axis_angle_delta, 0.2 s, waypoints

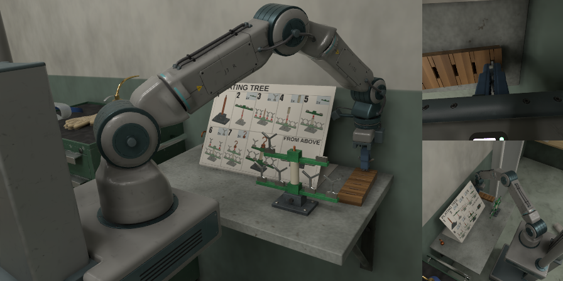R 666 -279 45, 10 1 -99, 99 6 10, 4. Base. Camera -352 -545 477, 73 60 -32, 61 -79 -8

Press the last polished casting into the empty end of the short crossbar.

position: -2.8 0.4 3.0; rotation: 0.02 0.71 -0.70 0.7; gripper: 0.0
base: 0.0 0.0 0.0
